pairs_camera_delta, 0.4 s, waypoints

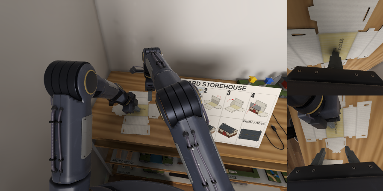R 34 -7 720, 0 73 69, 6 -69 72, 60. L -34 84 801, 47 45 76, 5 -87 49, 0. Base. Camera 653, 0 -69 -72

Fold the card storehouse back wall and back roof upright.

R: position x=-25 y=+15 z=+42 rotation rx=+0.2 ry=-0.1 rz=+0.1 | L: position x=-12 y=+39 z=-33 rotation rx=-0.7 ry=-0.1 rz=+0.4 | base forward=+0 left=+0 turn_left=+0.0
